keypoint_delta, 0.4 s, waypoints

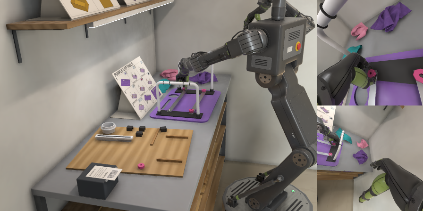R 583 332 2112, 1 100 -1, -70 1 72, 96, tips 15 -12 123, 21 106 124, 4 106 125, -13 107 122, -28 104 102. L 142 700 2088, 1 100 0, 19 0 -98, 14, tips 15 -26 124, 16 -66 125, 7 -45 70, -10 -42 62, -21 -41 56. Base. Camera 742, -2 36 93, 100 5 0

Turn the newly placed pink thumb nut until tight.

R500500500t500500500i500500500r500500500 L500500500498500514503500487t496486497i504514497m500500500r500500499l500500500 B500500500
